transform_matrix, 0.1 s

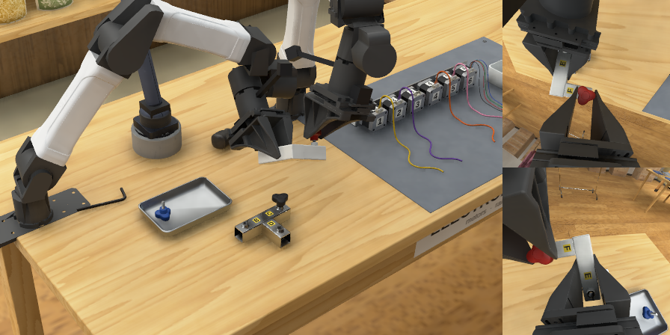R 324 61 145, 84 -31 -45, -15 -92 36, 25. L 334 121 169, 10 -35 -93, 10 94 -34, 28. Camera 1216 -700 986, -63 49 -60, 60 80 2
right matrix: 0.530 -0.147 0.835 0.324 0.231 -0.923 -0.309 0.061 0.816 0.357 -0.455 0.145; gripper: 0.025
left matrix: -0.990 0.103 0.095 0.334 0.064 0.936 -0.346 0.121 -0.125 -0.336 -0.933 0.169; gripper: 0.028

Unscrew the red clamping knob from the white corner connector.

right gripper: 0.015
left matrix: -0.970 -0.213 0.118 0.333 -0.243 0.824 -0.511 0.120 0.012 -0.525 -0.851 0.169; gripper: 0.026
